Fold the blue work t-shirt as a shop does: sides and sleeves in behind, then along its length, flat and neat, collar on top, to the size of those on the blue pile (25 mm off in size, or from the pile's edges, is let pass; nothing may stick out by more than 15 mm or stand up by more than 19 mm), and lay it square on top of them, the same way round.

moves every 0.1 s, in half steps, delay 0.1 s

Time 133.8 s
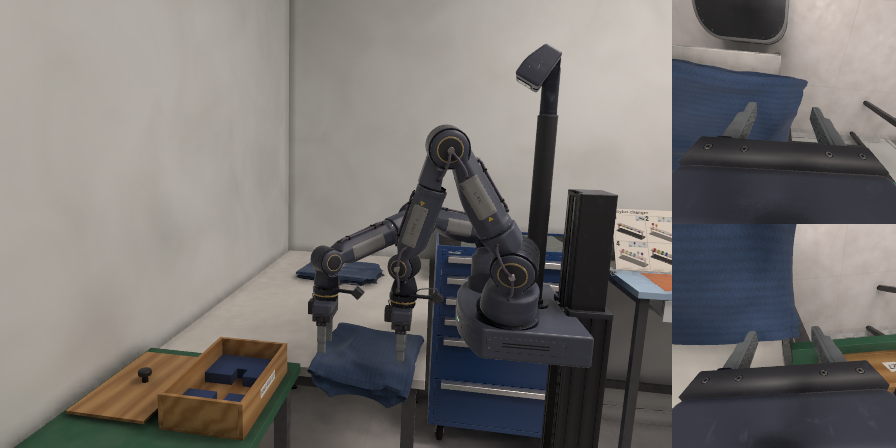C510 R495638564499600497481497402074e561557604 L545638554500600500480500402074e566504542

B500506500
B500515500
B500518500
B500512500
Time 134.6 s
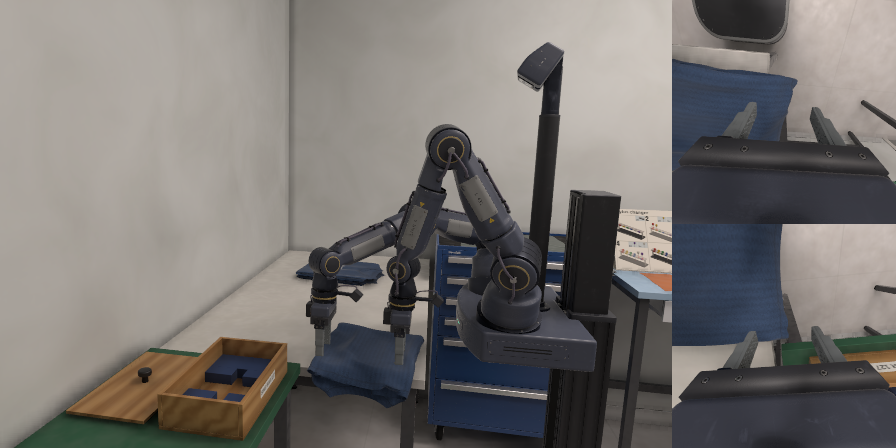C510 R494638559499600497481497402074e560557599 L544637549500600499480500402074e564504537

R502498497 B500504500
B500505500
B500506500
B500507500
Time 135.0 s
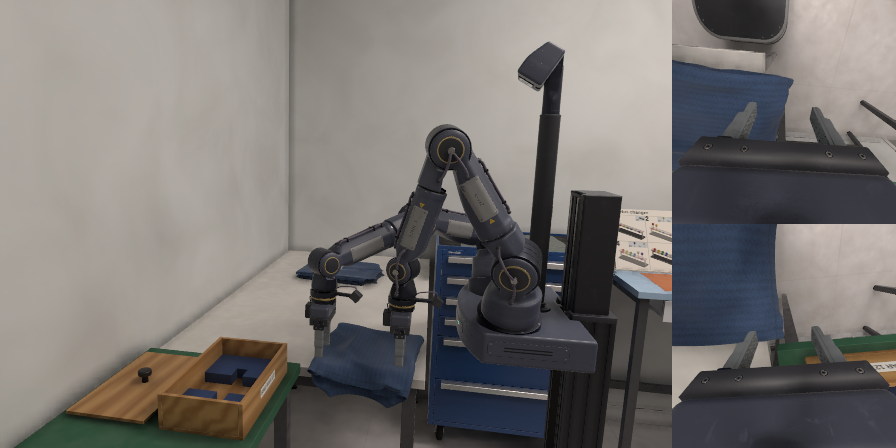C510 R494638556499600497481497402074e559557597 L543638546500600500480500402074e564504535

B500508500
B500509500
B500509500
B500509500
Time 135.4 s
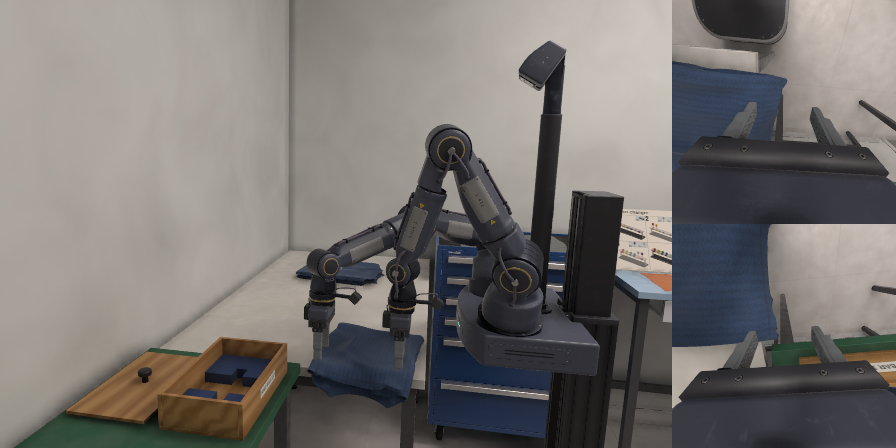C510 R493638553499600497481497402074e559557594 L543638543500600500480500402074e563504532

B500510500
B500511500
B500511500
B500511500
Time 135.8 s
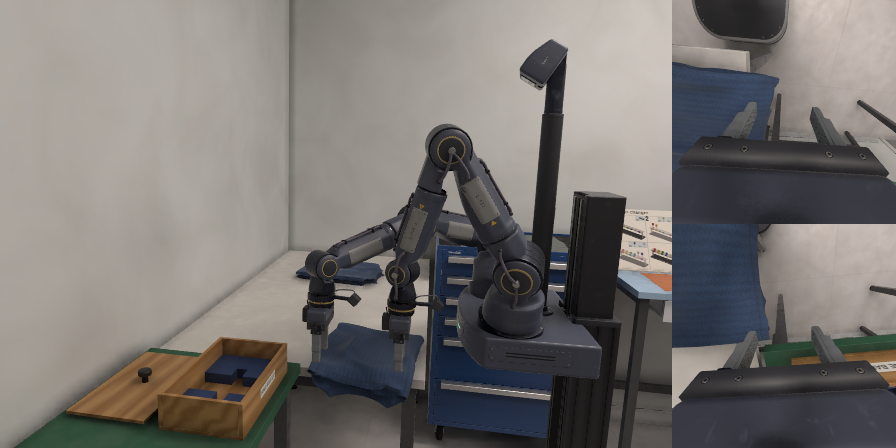C510 R492638549499600497481497402074e558557590 L542638539500600500480500402074e563504528

B500511500
B500511500
B500511500
B501512500
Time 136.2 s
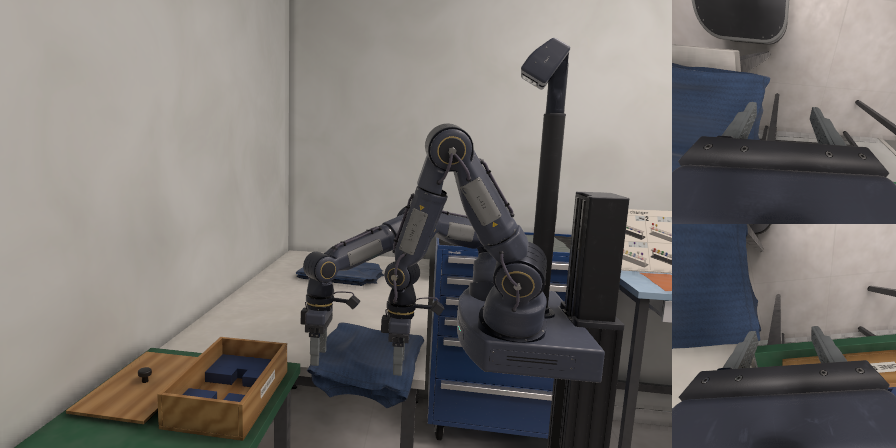C510 R492638545499600497481497402074e557557586 L541638534500600500480500402074e562504523

B501512500
B500511500
B500510500
B500510500
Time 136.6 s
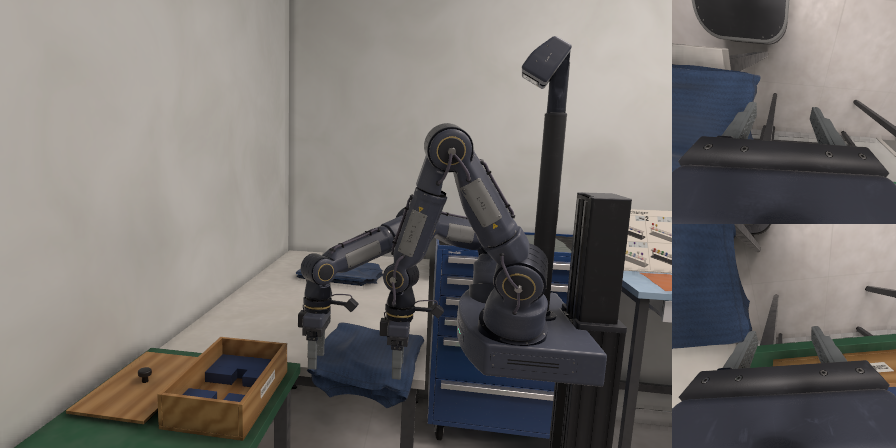C510 R490638540499600497481497402074e556557581 L540638530500600500480500402074e561504519

B500510500
B500509500
B500508500
B500508500
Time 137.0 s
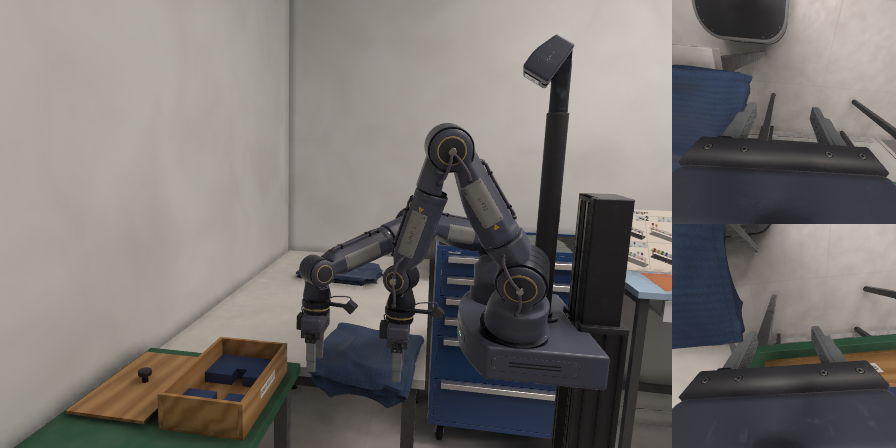C510 R490638536499600497481497402074e555557577 L539638526500600500480500402074e560504515

B500508500
B500506500
B500505500
B500504500
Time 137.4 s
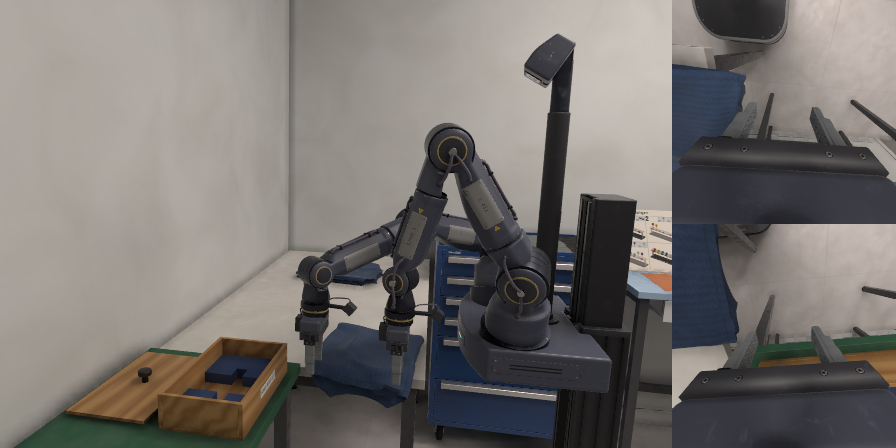C510 R489638533499600497481497402074e555557574 L539638523500600500480500402074e559504512

B500503500
B500502500
hold
hold
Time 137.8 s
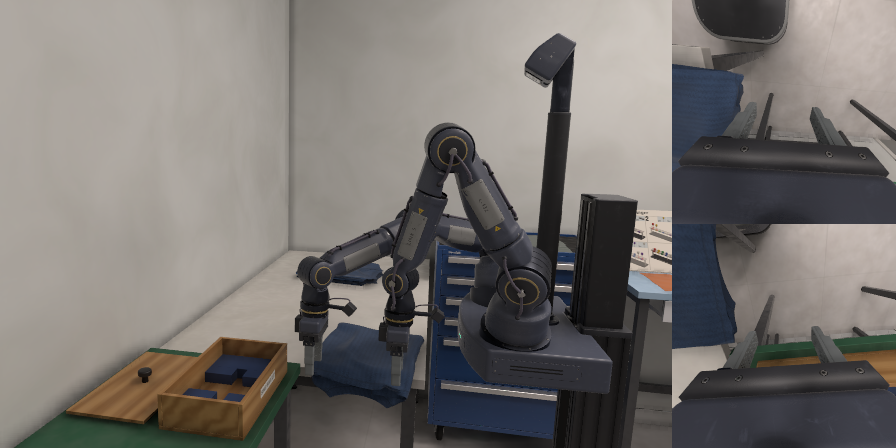C510 R489638532499600497481497402074e554557573 L538638522500600500480500402074e559504511

hold
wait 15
R502498504 L501498503
R500498507 L499498506 B498502500
R496498511 L497498512 B496504500
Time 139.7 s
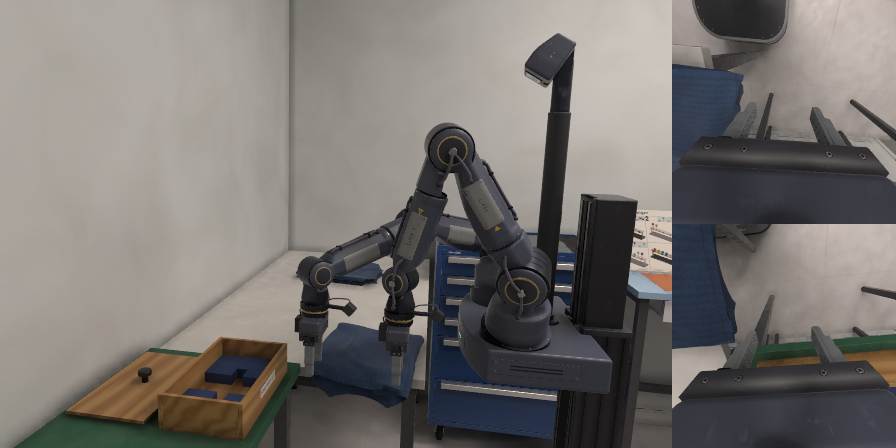C510 R489638532499600497481497402074e554557573 L538638522500600500480500402074e559504511

R493498517 L494498518 B494507500
R491498523 L491500520 B493509500
R489498526 L489500523 B491511500
R489498523 L488498525 B491511500
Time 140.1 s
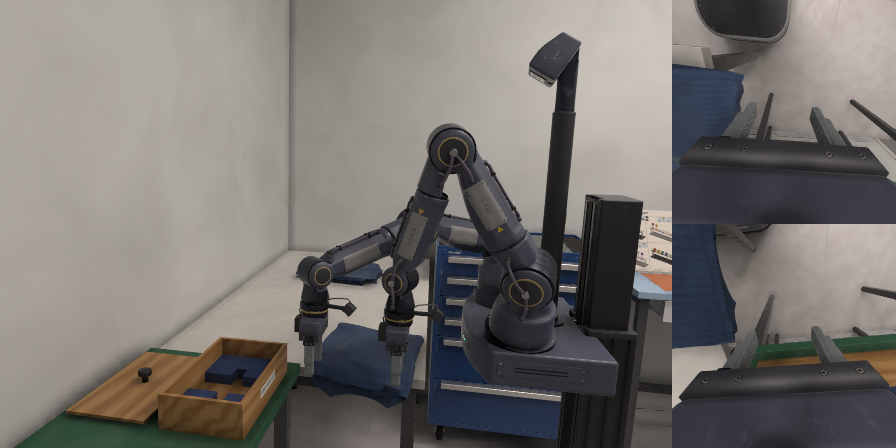C510 R489638533499600497481497402074e555557572 L538638522500600499480500402074e560505510

R489498526 L489498526 B491511500
R490498524 L490498524 B491510500
R492498521 L491498520 B493508500
R494498518 L493498517 B495506500
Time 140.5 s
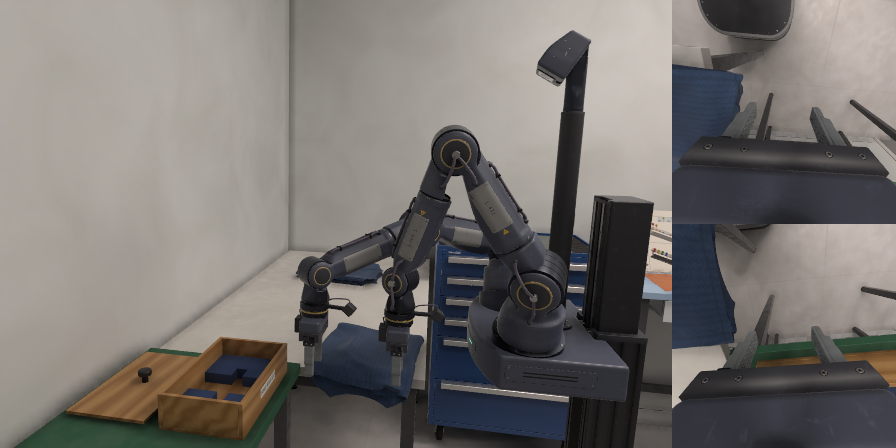C510 R489638532499600497481497402074e557557569 L538638522500600500480500402074e562506507

R496498511 L496500511 B497504500
R500500507 L500500507
R505498503 L504498505 B500501500
R506496506 L506498506 B500502500
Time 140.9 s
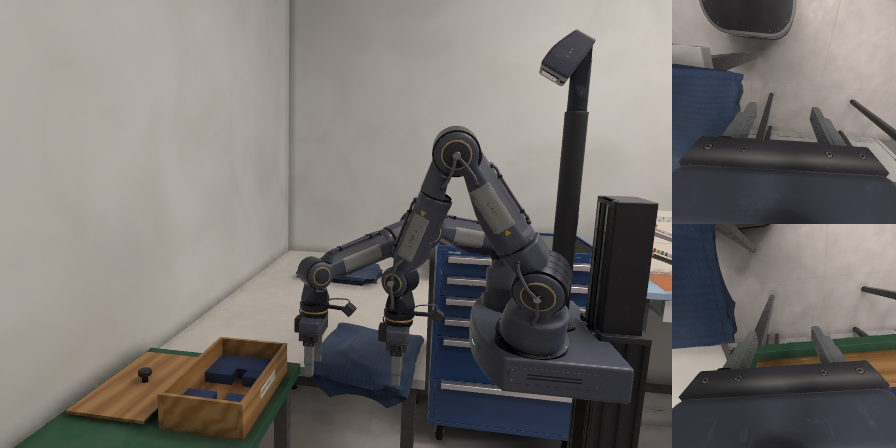C510 R489638532499600497481497402074e557558568 L538638522500600500480500402074e562506507

R505498507 L505498507 B500504500
R506498510 L506498510 B501506500
R507498516 L505498515 B501507500
R508498518 L506500517 B501508500
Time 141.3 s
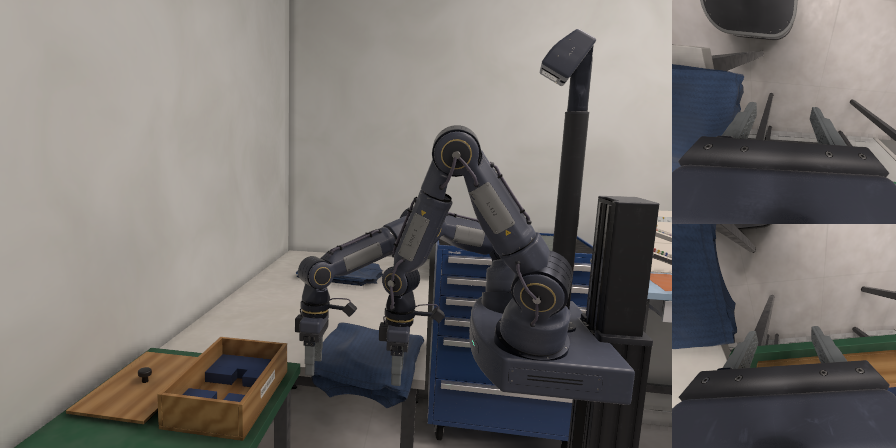C510 R489638532499600497481497402074e557555568 L538638522500600500480500402074e562506506

R509498521 L509498521 B501510500
R510496522 L510498522 B502511500
R509498524 L509498524 B502512500
R512498528 L511500525 B502513500
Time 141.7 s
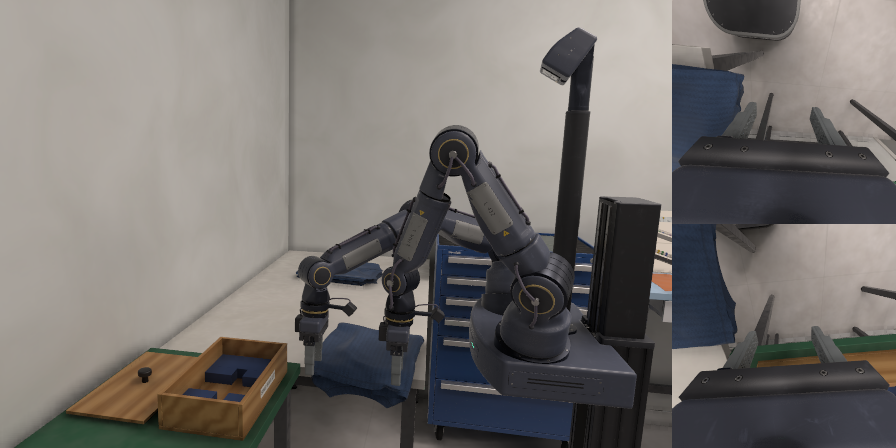C510 R489638533499600497481497402074e556551566 L538638522500600500480500402074e561506506

R512500528 L512498528 B502514500
R513498529 L512498530 B502515500
R512498530 L511498532 B502516500
R513496533 L513500533 B502517500
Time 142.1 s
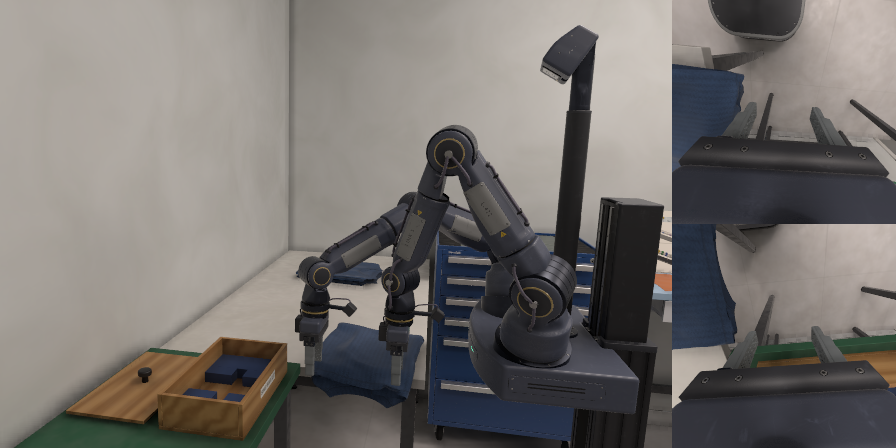C510 R489638532499600497481497402074e555545563 L538638522500600499480500402074e560506505

R513498533 L514500531 B502517500
R513498533 L513498533 B502517500
R512498535 L512498535 B503518500
R515498534 L512498535 B503518500
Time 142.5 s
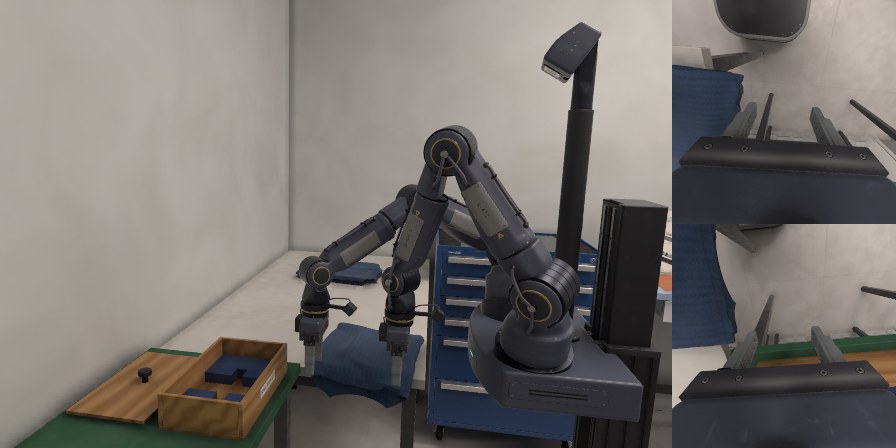C510 R489637532499600497481497402074e553540560 L539638522500600500480500402074e559506503

R513498533 L513500533 B502517500
R513498533 L514498531 B502517500
R513498533 L515498534 B502517500
R511500532 L512500530 B502517500
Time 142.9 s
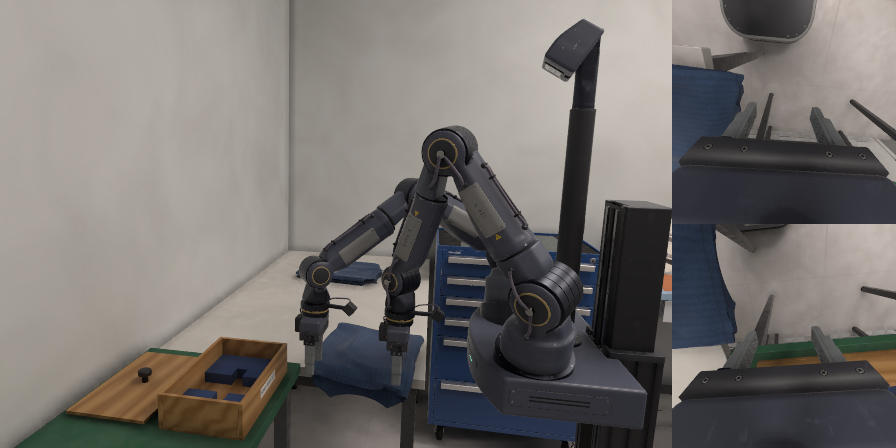C510 R489637532499600497481497402074e552536557 L539637522500600499480500402074e558506501

R511498532 L512500530 B502516500
R513498529 L511498529 B502515500
R512498528 L511498529 B502514500
R510500527 L511498525 B502513500
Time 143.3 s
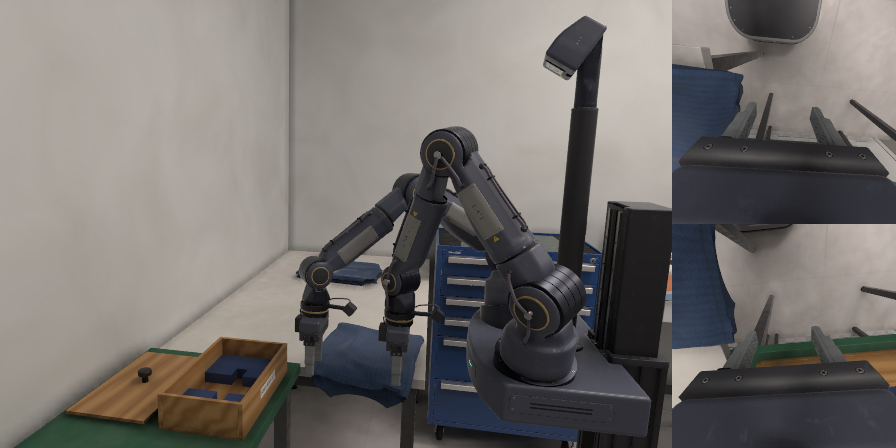C510 R489638532499600497481497402074e550533555 L538638522500600499480500402074e557506500

R509498524 L510498522 B502512500
R510498522 L509500521 B502511500
R509498517 L508500518 B501510500
R507498516 L507498516 B501508500
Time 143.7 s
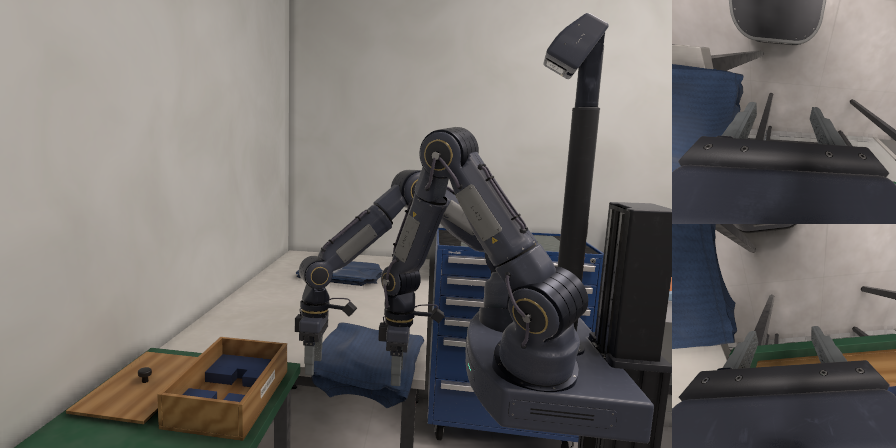C510 R489638532499600497481497402074e549531553 L538638522500600499480500402074e557507498

R506498513 L507498511 B501507500
R506498510 L506500510 B501505500
R505500507 L505500507 B500504500
L504498505
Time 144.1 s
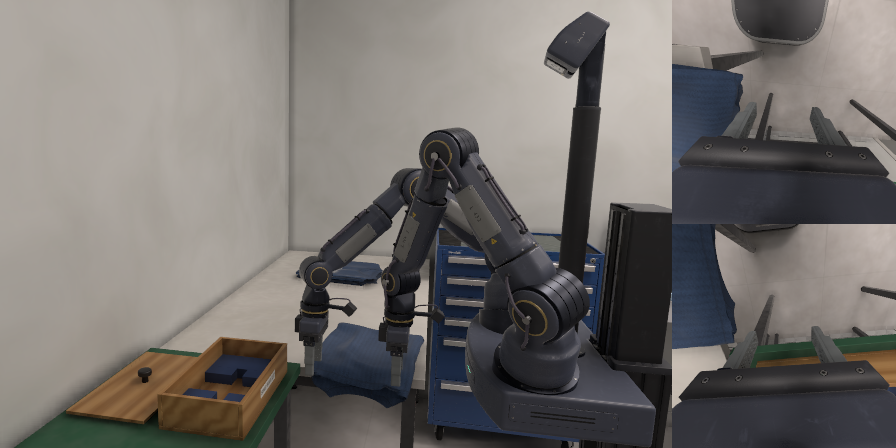C510 R489638532499600497481497402074e548529551 L538638522500600500480500402074e556507497

hold
R502498501
hold
hold
R502500501504500500500 L502500501504500500500
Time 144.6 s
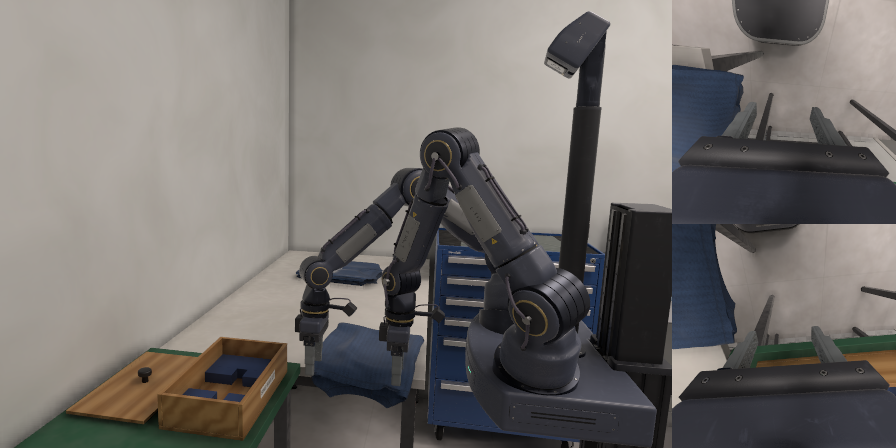C510 R489638532499600497481497402074e548529551 L539638522500600500480500402074e557507497

R502502504508500498500 L502502504508500498500
R502504504514500496500 L504504505513500498500
R503504506515500497500 L506506506515500497500
R505506507521500496500 L507506508521500496500
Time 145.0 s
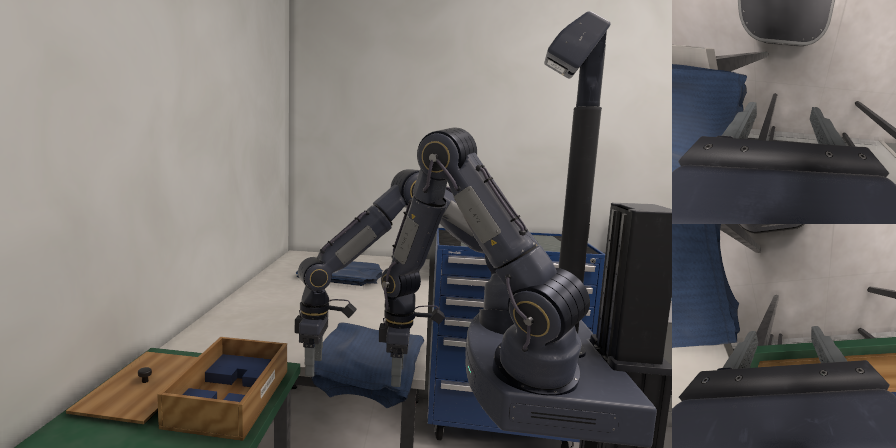C510 R489638533501600502481502402074e548531548 L539638523501600505480505402074e554507494

R504508509525500496500 L506508510524500495500
R501510510528500495500 L506510510526500494500
R503510511529500494500 L506510510529500494500
R505510512529500494500 L505512512531498495500
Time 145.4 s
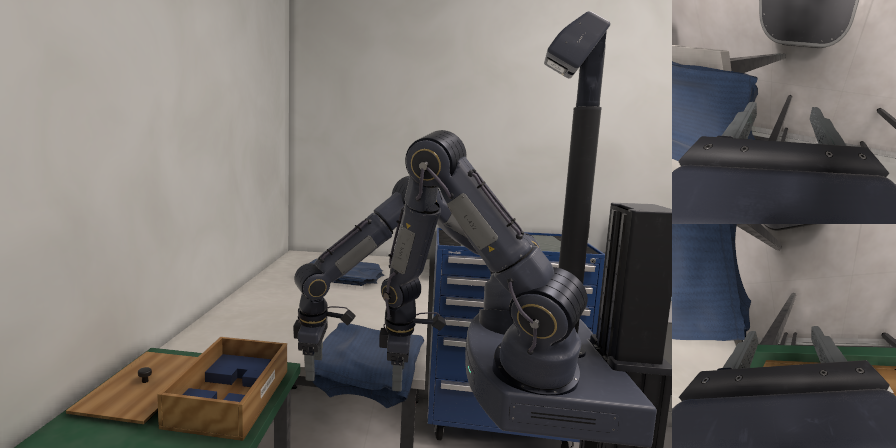C510 R489640535503598519481519404074e548535540 L540640525504598520481521404074e546510485

R503510511531500495500 L506512510531498495500
R503512511531500495500 L506512510529500494500
R504514509531500495503 L506512510529500494503
R504514509531500495500 L506514510529500494500
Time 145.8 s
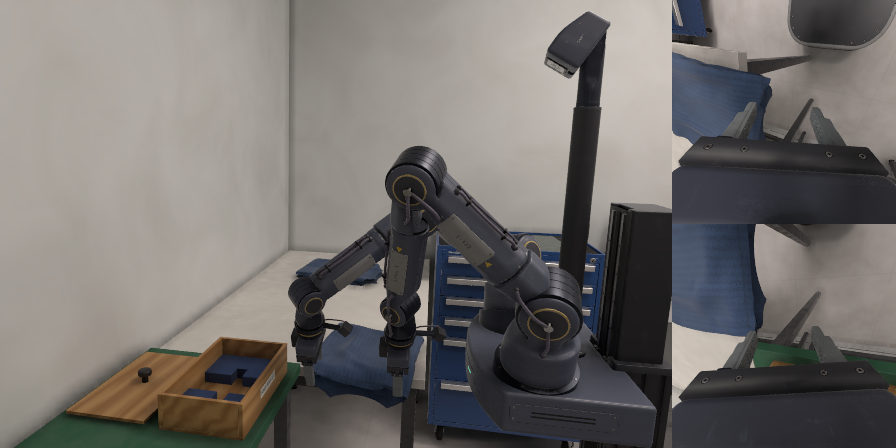C510 R490642537508592539482540410074e548544531 L540643527508591540483541411074e535519468

R504514509529500494504 L507514508531500495504
R501514510529500494500 L504514509531500495500
R501514510529500494500 L504516509529500494500
R503516511531500495500 L505516507529500494500
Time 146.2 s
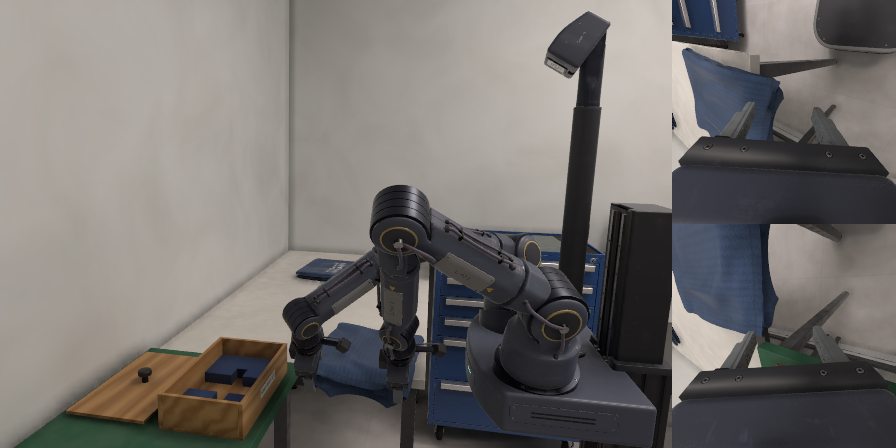C510 R490646538511581557484559421078e547557525 L541646528512580559484560421078e527536448

R504518509530500496500 L505516507529500494500
R502518508528500495500 L505516507526498494500
R502516508526500494500 L505518507525500496503
R502514508522500494503 L503514506521500496500
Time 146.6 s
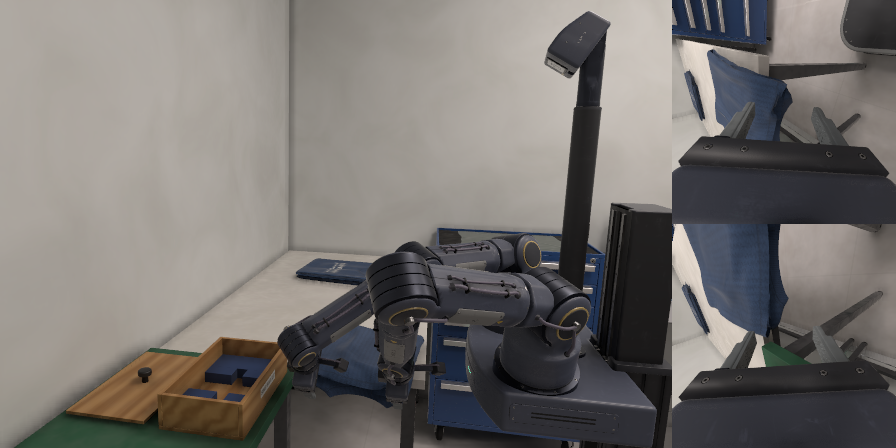C510 R490649540514566573487575435078e547574522 L542649530515566573488575435078e526559428

R503512506518500497500 L502512504519500495500
R504508505513500498500 L502508504515500497500
L503506502512500500500
R505500503503500499500 L503504502
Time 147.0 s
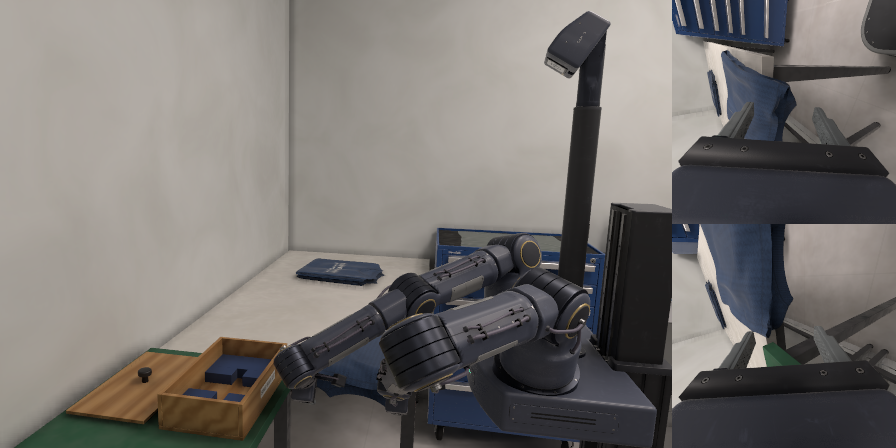C510 R490652540516556581489583445081e547592526 L542652531516555582490583446081e532577417

hold
hold
hold
hold
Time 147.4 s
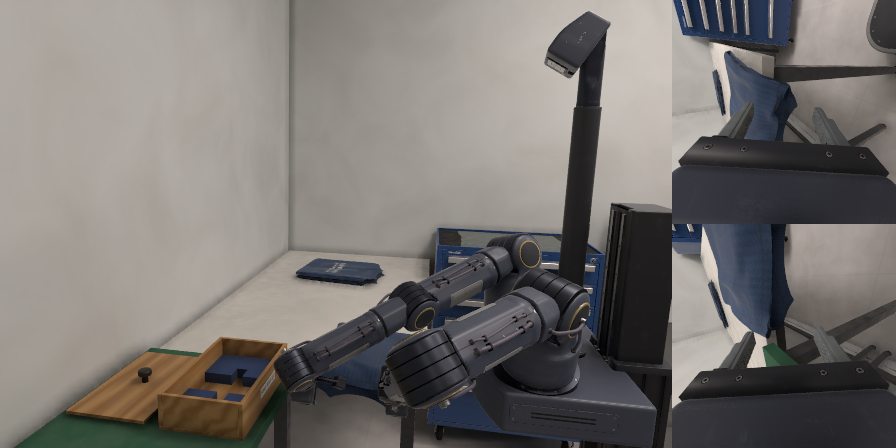C510 R490652541516555582489584446081e547596528 L542653531516553583490585448081e534580415

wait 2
R503498506e500486496 L502500501503500499500
R503500511500500500504 L502504504504500498503
R504502514 L502506504505500499500
R505504519499500502508 L502506504507500500506
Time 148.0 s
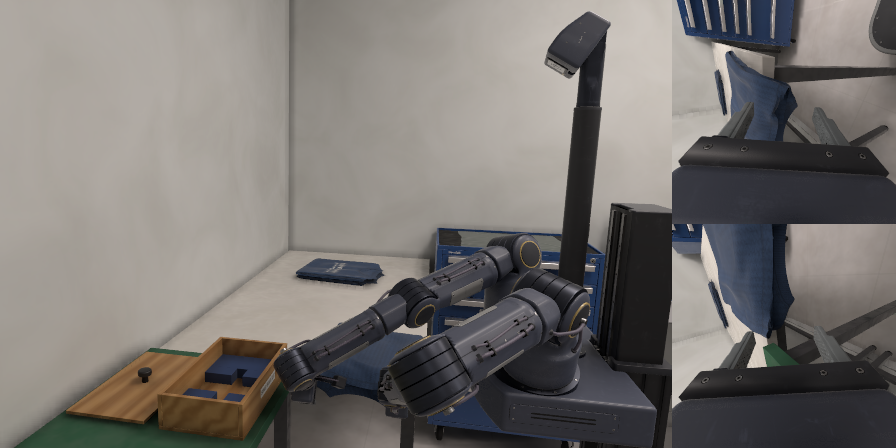C510 R490652542516555582490584446081e547594527 L542653531517551584490586449081e535583415

R503504523 L503508506508500498500
R505504524498500499505 L504508509510500499510
R506508526498500499500 L505510512511500497500
R505506528499500502506 L505510512513500498504
